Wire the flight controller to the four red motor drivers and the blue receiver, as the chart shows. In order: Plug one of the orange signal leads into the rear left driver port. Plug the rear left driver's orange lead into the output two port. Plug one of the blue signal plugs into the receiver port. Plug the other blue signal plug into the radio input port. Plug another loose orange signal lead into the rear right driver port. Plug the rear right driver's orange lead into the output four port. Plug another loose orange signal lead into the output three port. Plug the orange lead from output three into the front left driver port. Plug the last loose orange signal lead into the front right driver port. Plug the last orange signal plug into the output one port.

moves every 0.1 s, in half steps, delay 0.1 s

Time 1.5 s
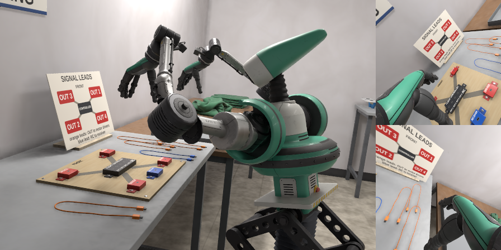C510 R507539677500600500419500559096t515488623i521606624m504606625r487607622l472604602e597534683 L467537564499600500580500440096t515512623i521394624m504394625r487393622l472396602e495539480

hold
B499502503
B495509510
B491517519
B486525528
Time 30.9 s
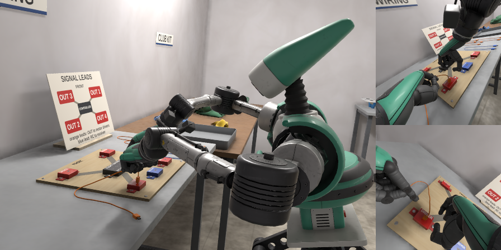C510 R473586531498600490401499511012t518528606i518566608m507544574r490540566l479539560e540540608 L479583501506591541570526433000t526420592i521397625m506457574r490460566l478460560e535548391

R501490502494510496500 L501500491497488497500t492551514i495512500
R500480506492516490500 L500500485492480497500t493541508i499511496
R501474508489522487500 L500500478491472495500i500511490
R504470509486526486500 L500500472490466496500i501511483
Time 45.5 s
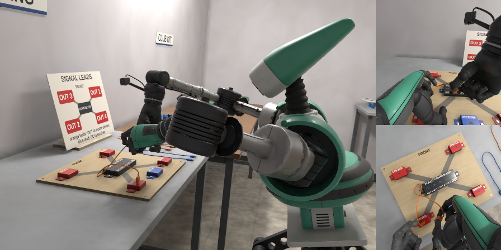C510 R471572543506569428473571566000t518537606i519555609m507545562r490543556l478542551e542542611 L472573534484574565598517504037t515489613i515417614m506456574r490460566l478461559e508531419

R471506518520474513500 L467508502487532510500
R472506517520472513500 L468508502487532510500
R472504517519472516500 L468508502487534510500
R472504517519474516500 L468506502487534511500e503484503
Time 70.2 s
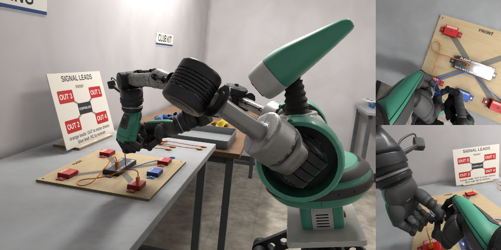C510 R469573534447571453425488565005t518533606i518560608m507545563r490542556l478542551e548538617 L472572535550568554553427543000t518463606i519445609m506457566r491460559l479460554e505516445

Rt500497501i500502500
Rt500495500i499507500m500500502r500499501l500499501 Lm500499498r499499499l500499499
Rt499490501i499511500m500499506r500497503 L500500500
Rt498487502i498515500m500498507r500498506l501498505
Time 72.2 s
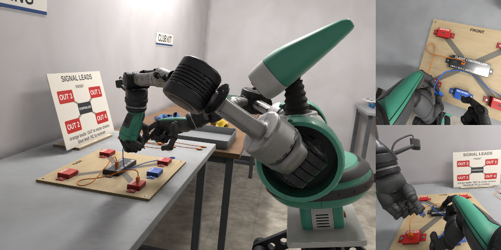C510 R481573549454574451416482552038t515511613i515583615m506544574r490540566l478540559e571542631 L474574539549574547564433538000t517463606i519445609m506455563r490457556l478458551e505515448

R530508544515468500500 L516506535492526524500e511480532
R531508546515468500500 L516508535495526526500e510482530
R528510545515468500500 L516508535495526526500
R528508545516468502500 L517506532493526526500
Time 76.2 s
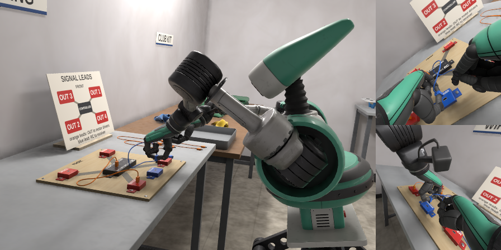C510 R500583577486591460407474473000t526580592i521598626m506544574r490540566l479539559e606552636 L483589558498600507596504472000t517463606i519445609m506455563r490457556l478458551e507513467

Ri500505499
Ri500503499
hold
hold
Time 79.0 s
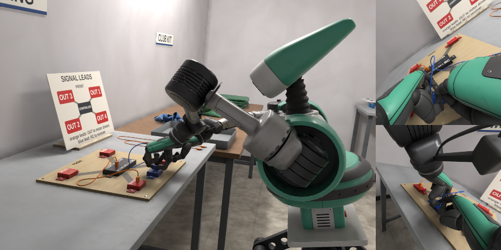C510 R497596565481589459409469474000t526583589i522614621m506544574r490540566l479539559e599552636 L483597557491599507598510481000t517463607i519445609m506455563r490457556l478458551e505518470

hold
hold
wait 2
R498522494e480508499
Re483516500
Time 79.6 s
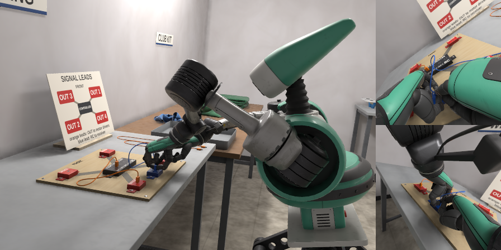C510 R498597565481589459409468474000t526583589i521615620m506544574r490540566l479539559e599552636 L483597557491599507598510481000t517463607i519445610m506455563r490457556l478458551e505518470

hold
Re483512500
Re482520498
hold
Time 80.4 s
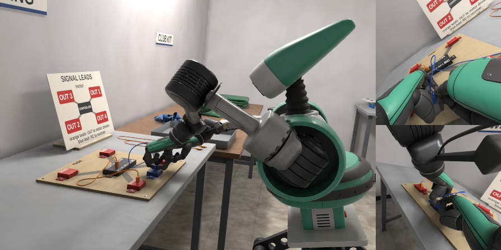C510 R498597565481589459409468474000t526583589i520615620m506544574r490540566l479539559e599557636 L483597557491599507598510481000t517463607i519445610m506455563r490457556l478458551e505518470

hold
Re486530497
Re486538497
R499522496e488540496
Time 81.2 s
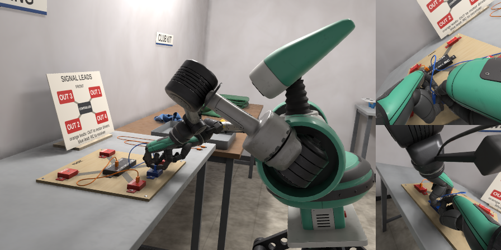C510 R498596564481589459409469474000t526583589i520614621m506544574r490540566l479539559e600566635 L483597558491599507598510481000t517463607i518445610m506455563r490457556l478458551e505518470

Re486572480
R499522498e485580474
Re485586467 Lt504476483i506524480
R499524498e485566472 Lt503480486i505520483m500501501r500501501l501501501
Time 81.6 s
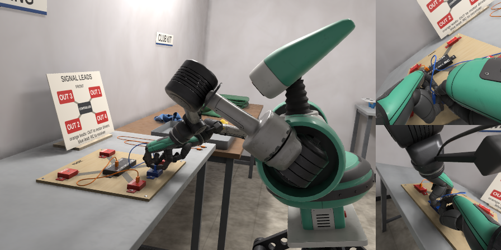C510 R498596564481589459409469474000t526583589i520614621m506544574r490540566l479539559e600577632 L483597558491599507598510481000t517463607i518445610m506455563r490457556l478458551e505518470

R501528497e487534484 Lt502493494i502507492m500499504r500501502l501503503
Lt500505499i499493497m500501509r500502505l501502507
Lt500509501i499489498m500501506r500502509l501502507
R499520498 Lt500511502i498489499m500501505l500501505
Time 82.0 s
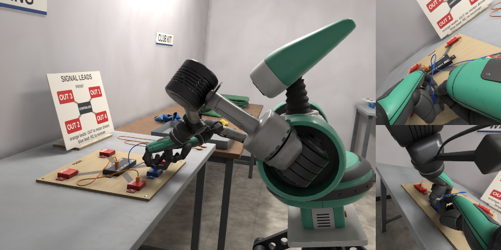C510 R498597564481589459409468474000t526583589i520615620m506544574r490540566l479539559e600585629 L483597558491599508598510481001t517464605i518442607m506456569r490459560l479460555e505518470

R497510499 Lt500506501m500500504l500500502
R498494501 L495496498i500499500m500500505l500500501
R499480503i497490504 L499486496m500500506
R501466508 L500468485m500500503
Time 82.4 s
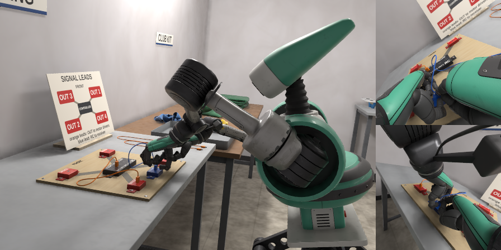C510 R498595564484590460408471473000t526583589i519611622m506544574r490540566l479539559e599585629 L483596557491599508598510481013t517472607i517433607m506456574r490460566l479461559e505517470

R506454515i497493502 L501450470m500500499
R509452533 L498434458m500500498e513468445
R510454552i499496501 L498426451e519464439
R508450564e515486505 L500430457
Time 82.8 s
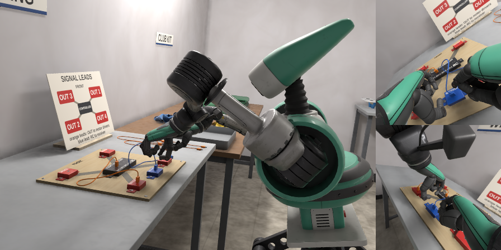C510 R499586570486591460407474473000t526582590i515605624m506544574r490540566l479539559e597581631 L483585550491599508598510481012t517472607i518434607m506456575r490460566l479461559e506513462

R509444567e509494501 L499446466
R510448558 L499468481
R511456543
R505472524
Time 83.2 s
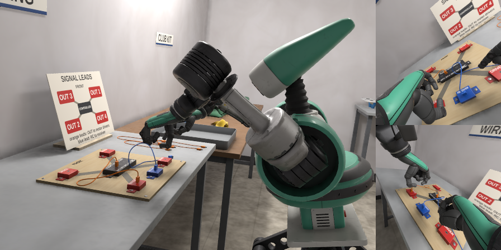C510 R501575582486591460407474473000t526582589i515604624m506544574r490540566l479539559e600578632 L483575544491599508598510480012t517472607i518434607m506456575r490460566l479461559e510508452

R502490510
hold
hold
hold
B501496500
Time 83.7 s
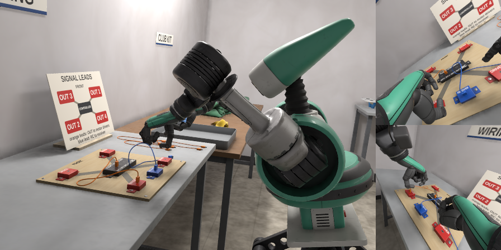C510 R501572585486591460407474473000t526582589i515604624m506544574r490540566l479539559e600576632 L483575544491599507598510480012t517472607i518434607m506456575r490460566l479461559e510508452

B504486500
L501500502 B509474500
B513462500
B516452500
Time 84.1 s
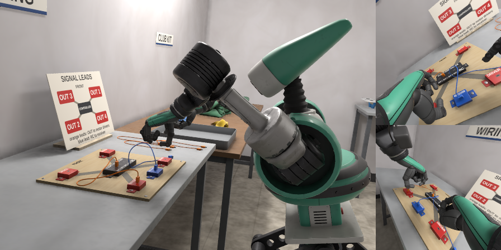C510 R501572591486591461407474473000t526582589i515604624m506544574r490540566l479539559e600576638 L482575551491599508598510481012t517472607i518434607m506456575r490460566l479461559e509508458

B518444500
B519440500
B520439500
B519441501
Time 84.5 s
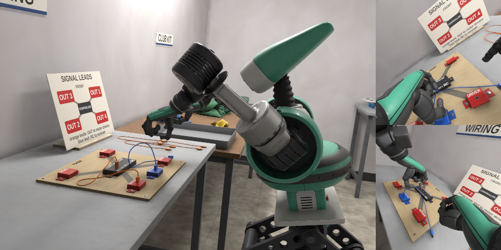C510 R500572618486591461407474473000t526582589i515604624m506544574r490540566l479539559e599576662 L481575578491599507598510480012t517472607i518434607m506456575r490460566l479461559e508508482

B518445500
B516452500
B513461500
B509472500
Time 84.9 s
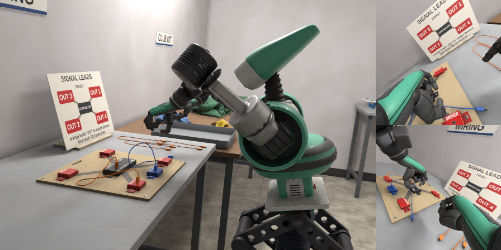C510 R498573642486591460407474473000t526582589i515604624m506544574r490540566l479539559e597576687 L479575602491599507598510481012t517472607i518434607m506456575r490460566l479461559e507508507

B505484500
hold
R501496491
hold
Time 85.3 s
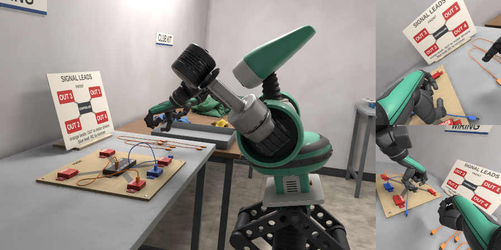C510 R498573648486591460407474473000t526582589i515604624m506544574r490540566l479539559e597576695 L479575608491599507598510481012t517472607i518434607m506456575r490460566l479461559e506508515

hold
hold
hold
hold
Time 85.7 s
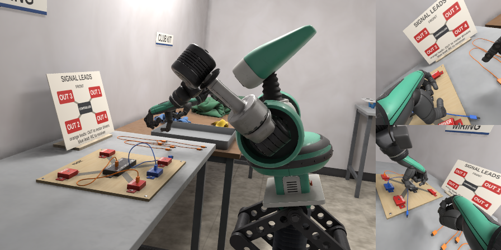C510 R498573647486591460407474473000t526582589i515604624m506544574r490540566l479539559e597576695 L479575607491599507598510481012t517472607i518434607m506456575r490460566l479461559e506508515

hold
R499502492502504499500t497477513i500490502 L495498493504504499500
R498506484503510497500t491445517i499484499 L489496487509508496500
R497510471506520493500t492447514i500485495 L480494476517514493500
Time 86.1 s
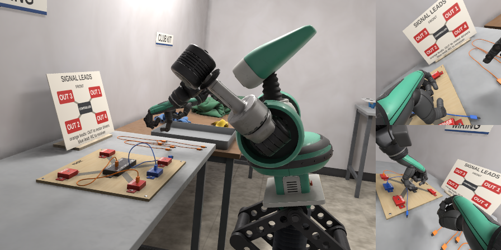C510 R498573646486591461407475474000t525572596i515598625m506544574r490540566l479539559e597576695 L479575607492599509597510479012t517472607i518434607m506456575r490460566l479461559e506508514

R496514458507528491500t494465505i500488489 L472492468522518489500
R495516450508530488500i501489485 L468490461525522488500
R494516451508532488500i501489488 L463488461529524486500
R494516451509534490500i501490493 L463490461529524486500
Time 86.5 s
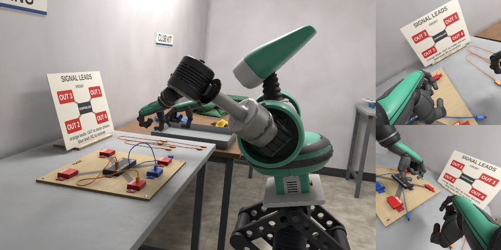C510 R497576638486594469402483492020t517527606i516579611m506544574r490540566l479539559e594571697 L473573601502597526594507467012t517472607i518434607m506456575r490460566l479461559e505515497

R494516451511534489500i501491498 L464492463529522486500e514550426
R494516451511534489500t500505499i500498499m500499499l500501499 L464492463527524487500
R493516449508534488500t500497500i500499500m500499500l500501500 L464490463528524489500
R495518448508534488500t500498500i501497499 L464490463530524488500
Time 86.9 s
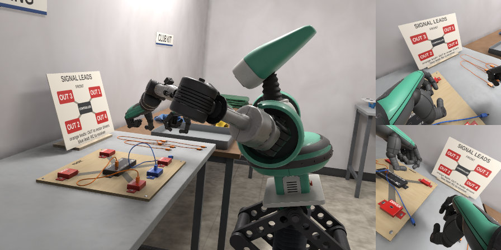C510 R495580628487597479402490517014t517528606i517571607m506544573r490540566l479539559e576577693 L466570593518588543587506452012t517472607i518434607m506456575r490460566l479461559e507527481

R494520451511534489500t500506498i502488496m500500498r500501498l500500499e403500456 L464492463529522486500
R495524459511532489500t500500501i500499500m500500501r500500501l500499500e416486462 L468498468527522487500
R496528469510532487500t501507498i501495499m500500499r500500499l500500499e430480465 L475504475524522490500
R497536482510532487500t500496501i499504502m500500502r500500501l500500501e448482471 L485510484519518493500
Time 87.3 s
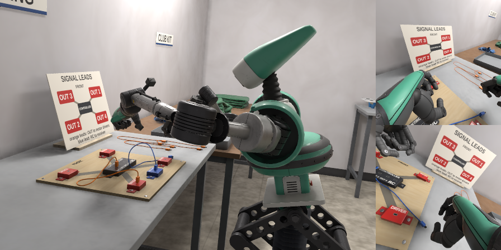C510 R494585619491599488408496540010t517529606i518565606m506543573r490540565l478539559e556577685 L459569587534575556579510440012t517472607i518434607m506456575r490460566l479461559e508539473

R499536492509530490500i499503502e463484478 L493508492513510495500
R501532497506522493500e477484490
R500522500505514496500e486480497 L503502501502502499500
R501510502503508497500e494484500
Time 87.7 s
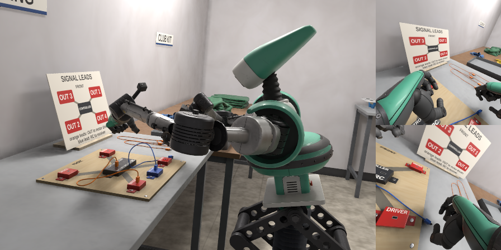C510 R494593617496600495418499557014t517526606i517568608m506543574r490540566l478539560e547574680 L458570585540570560576512436012t517472607i518434607m506456575r490460566l479461559e508545473

hold
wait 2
L500500500
hold
hold
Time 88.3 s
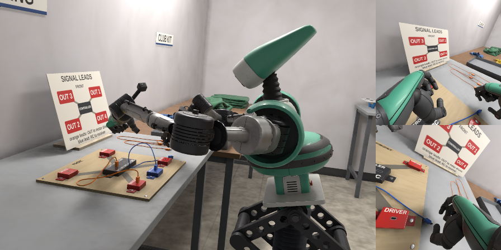C510 R494593618497600496419500559015t517526606i517568608m506543575r490540566l478539560e547572680 L458570585540570560575512435012t517472607i518434607m506456575r490460566l479461559e508545473

hold
hold
L501500502
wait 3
R502510499
R504522499498500501500e508496510
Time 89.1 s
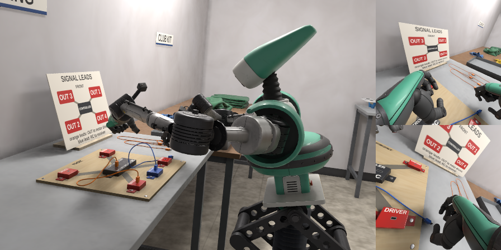C510 R494593618497600496419500559015t517526606i517568608m506543575r490540566l478539560e547572680 L458570586540570560575512435012t517472607i518434607m506456575r490460566l479461559e508545473

R506534500e511490513
R504540500e511488513
R502536499e508492510
R502526499e505492507
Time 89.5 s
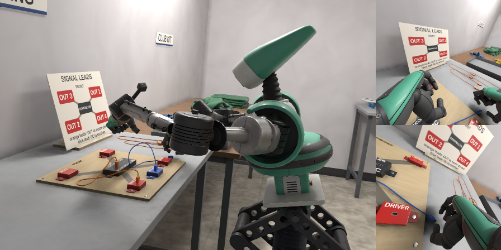C510 R495600617497600495419500559015t517526606i517568608m506543575r490540566l478539560e549570682 L458570586540570560575512435012t517472607i518434607m506456575r490460566l479461559e508546473

R502518499e502492506
R500510500e501490504
R500504500500502500500e501494502
hold
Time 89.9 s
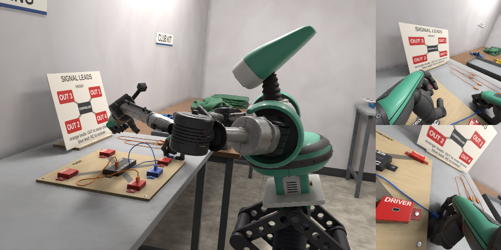C510 R495604617497600495419500559015t517526606i517568608m506543575r490540566l478539560e549569683 L458570586540570560575512435012t517472607i518434607m506456575r490460566l479461559e508546473

hold
L500500500
Rt500502500i500497500
Rt500505500i500495500
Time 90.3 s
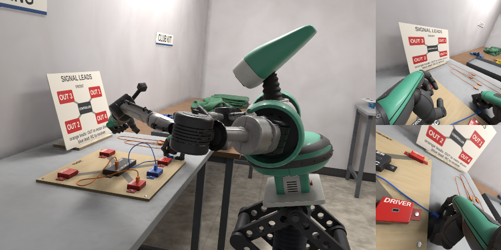C510 R495604617496600495420500559015t517526606i517568608m506543575r490540566l478539560e549568683 L458570586540570560575512435012t517472607i518434607m506456575r490460566l479461559e508545473

hold
Ri500495500
Ri500495500
Rt500501500
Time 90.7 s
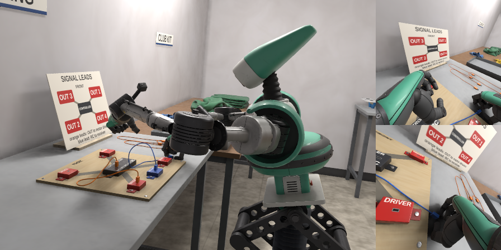C510 R495604617497600495420500559007t517531606i518562607m506543574r490540566l478539560e549568683 L458570586540570560575512435012t517472607i518434607m506456575r490460566l479461559e508545473

Rt500502500i500496500
Rt500503500i500496500
Rt500504500i500496500
Rt500504500i500496500
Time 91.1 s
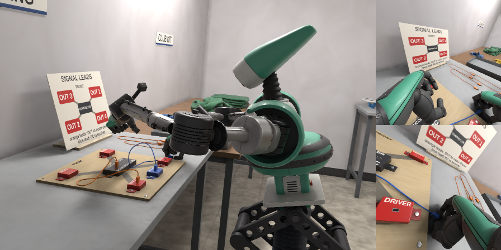C510 R495604617497600495420500559001t517534606i518557607m506543574r490540566l478539560e549568683 L458570585540570560575512435012t517472607i518434607m506456575r490460566l479461559e508545473

Ri500496500
Rt500503500i500496500
Ri500496500
Rt500503500
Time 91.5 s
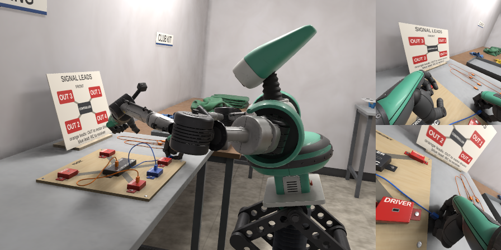C510 R495604617497600495420500559000t517537606i519554607m506543574r490540566l478539560e549568683 L458570585540570560575512435012t517472607i518434607m506456575r490460566l479461559e508545473

Rt500499500i500499500
Rt501502498i501497498m500501498r500500499l501500499
Rt501505496i501495496m500500497r500500497l501500497
Rt501506496i501494496m500500497
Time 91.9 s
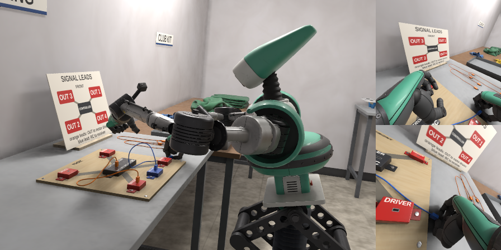C510 R495604617497600495420500559000t518537606i519553607m506543573r490540565l479539559e549568683 L458570585540570560575512435012t517472607i518434607m506456575r490460566l479461559e508545473

Rt501507497i501494497m500500497r500500497l501500497
Rt501506498m500500497r500500497l501500498
Rm500500497l501500498
Rm500500497r500500497l500500498
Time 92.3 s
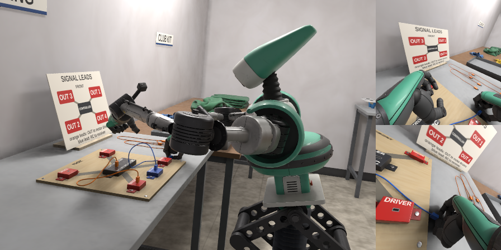C510 R495605617497600495420500559000t518539605i519552607m506543569r490540561l479539556e549568683 L458570585540570560575512435012t517472607i518434607m506456575r490460566l479461559e508545473

Ri501494497m500500497l500500498
hold
R500496500m500500497r500501497l500501498
R500494500e498484505
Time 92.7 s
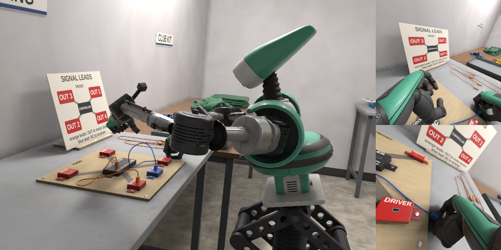C510 R495604617497600495420500559000t518538605i519551607m506543566r490540559l479539553e549568683 L458570585540570560575512435012t517472607i518434607m506456575r490460566l479461559e508545473

R500488500e498476505
R500480500498500501500m500501498r499501499l500501499e498474505
R497466499497500503500e498468505
R493458494494500507500e498462505
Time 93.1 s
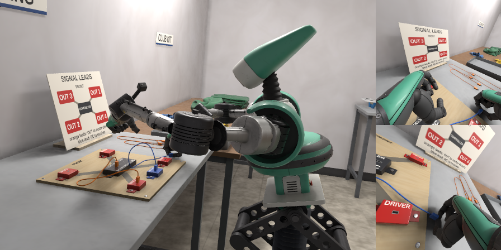C510 R495601617496600494420500559000t518538605i519551607m506544563r490541557l478541551e549564683 L458570585540570560575512435012t517472607i518434607m506456575r490460566l479461559e508545473

R485444489487500516500r500502499l500501499e505468507
R479436485480500521500
R473434481477502524500
R468436478476502527500
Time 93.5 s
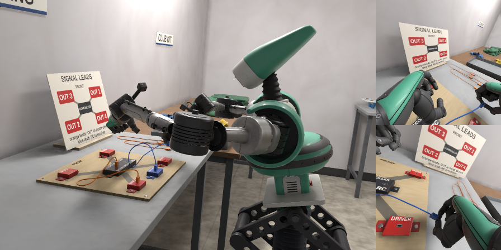C510 R490587613482597482420496560000t518538605i519551607m506545563r490543556l478542550e550557685 L458570585540570560575512435012t517472607i518434607m506456575r490460566l479461559e508546473

R461446472476502527500
R457456467476502527500
R450468462476500527500
R445474459476500527500
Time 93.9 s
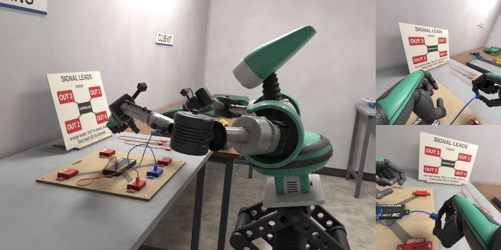C510 R481578607466588468422492562000t518538605i519551607m506545563r490543556l478542550e549557684 L458570585540570560575512435012t517472607i518434607m506456575r490460566l479461559e508546473

R445478459476502527500
R449482462478502526500
R461486472484502519500
R476490482488500513500
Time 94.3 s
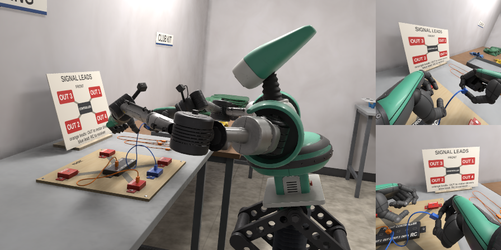C510 R469573598451574455424489564000t518538605i519551607m506545563r490543556l478542550e544561681 L458570585540570560575512435012t517472607i518434607m506456575r490460566l479461559e508546473

R490496491
hold
R500498500
hold
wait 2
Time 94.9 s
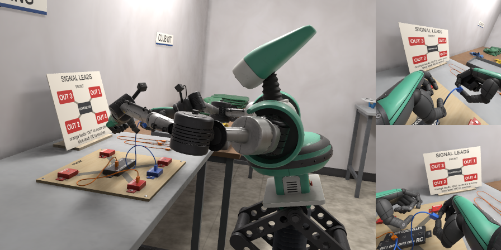C510 R467572597448571452424488564000t518538605i519551607m506545563r490543556l478542550e543562679 L458570585540570560575512435012t517472607i518434607m506456575r490460566l479461559e508546473

hold
L512496508500496500500
L524492518501492497500
R502500499 L537486528501490497500
L544486534501488497500
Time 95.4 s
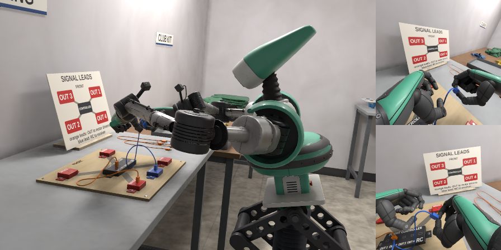C510 R467572597448571452424488564000t518538605i519551607m506545563r490543556l478542550e543562679 L461569588538569561578512438012t517472607i518434607m506456575r490460566l479461559e508545473

L540488536501490497500
L530494531501494497500
L518500523
L510504515e497486508
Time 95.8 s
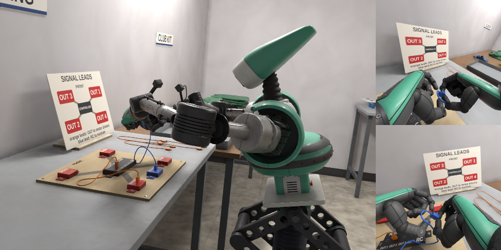C510 R467572597448571452424488564000t518538605i519551607m506545563r490543556l478542550e543562679 L468567595536568564582510443012t517472607i518434607m506456575r490460566l479461559e508540473

L505504507e498492505
hold
Lt500499499
hold
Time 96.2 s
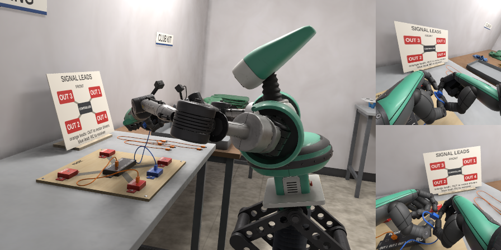C510 R467572597448571452424488564000t518538605i519551607m506545563r490543556l478542550e543563679 L469568596536568564582510443012t517472607i518434607m506456575r490460566l479461559e508539474

hold
L503500501t500496500i500504500
hold
L501502502t500496500i500504500
Li500504500
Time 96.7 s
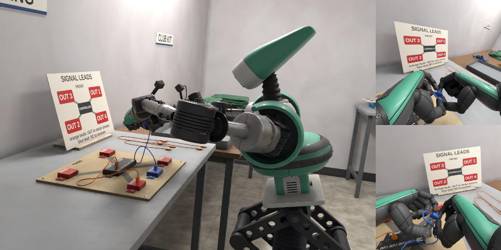C510 R467572597448571452424488564000t518539605i519551607m506545563r490543556l478542550e543563679 L469568596536568564582510443007t517469606i518437607m506457575r490460566l479461559e508539474

Lt500498500i500504500
Lt500498500i500505500
Lt500498500i500505500
Lt500497500i500505500
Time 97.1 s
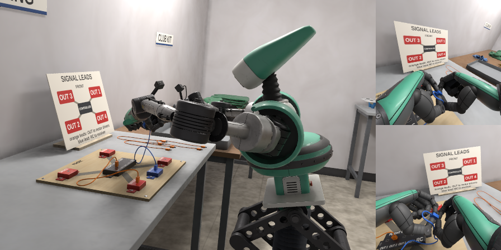C510 R467572597448571452424488564000t518539605i519551607m506545563r490543556l478542550e543563679 L469568597536568564582510443002t517466606i518441608m506457575r490460566l479461559e508539474

Li501505500
Lt500502500i500501500
Lt502492496i502509495m500500498r500500499l500500499
Lt503483490i504516489m500500497r500500497l500500497
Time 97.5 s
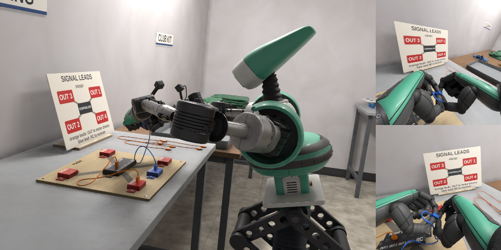C510 R467572597448571452424488564000t518538605i519551607m506545563r490543556l478542550e543563679 L469568597536568564582510443000t517465607i519445609m506457575r490460566l479461559e508539474

Rt501507497i501494497 Lt504477485i505521484m500500497l501500497
Lm500500497r500500497
Lt503478485i505522483m500500497r500500497l501499498
Lm500500497l501499498
